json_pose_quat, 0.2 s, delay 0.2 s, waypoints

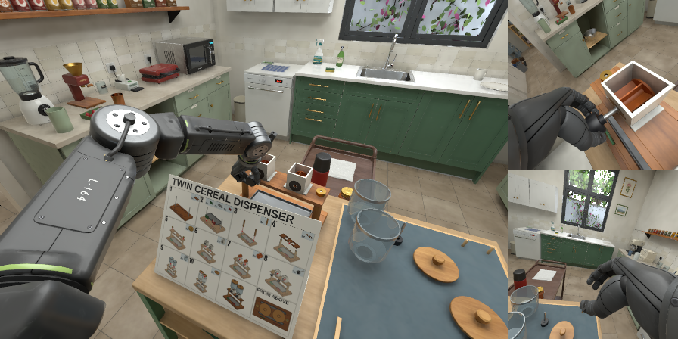R 574 -331 454, 38 41 -83, 90 -35 24, 27, tips 13 20 104, 20 59 106, 5 59 106, -9 33 56, -18 32 50. L 656 287 189, 18 -29 -94, -18 -95 26, 27, tips 11 -18 104, 19 -59 105, 4 -57 105, -9 -36 47, -18 -35 43. Base. Head 25 36. Camera 134 36 655, 73 34 -59, 42 -91 0
{"right": {"position": [0.574, -0.331, 0.454], "rotation": [0.053, -0.770, -0.567, -0.287], "gripper": 0.027, "thumb": [0.013, 0.020, 0.104], "index": [0.020, 0.059, 0.106], "middle": [0.005, 0.059, 0.106], "ring": [-0.009, 0.033, 0.056], "little": [-0.018, 0.032, 0.050]}, "left": {"position": [0.656, 0.287, 0.189], "rotation": [0.139, 0.982, -0.076, 0.105], "gripper": 0.027, "thumb": [0.011, -0.018, 0.104], "index": [0.019, -0.059, 0.105], "middle": [0.004, -0.057, 0.105], "ring": [-0.009, -0.036, 0.047], "little": [-0.018, -0.035, 0.043]}, "base": [0.000, 0.000, 0.000], "head": [0.433, 0.629]}

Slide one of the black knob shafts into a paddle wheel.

{"right": {"position": [0.573, -0.331, 0.454], "thumb": [0.012, 0.019, 0.104], "index": [0.019, 0.059, 0.106], "middle": [0.005, 0.060, 0.106], "ring": [-0.009, 0.034, 0.055], "little": [-0.018, 0.032, 0.051]}, "left": {"position": [0.665, 0.286, 0.189], "rotation": [0.139, 0.982, -0.076, 0.107], "gripper": 0.013, "thumb": [0.015, -0.050, 0.092], "index": [0.018, -0.041, 0.100], "middle": [0.004, -0.043, 0.099], "little": [-0.018, -0.034, 0.043]}}
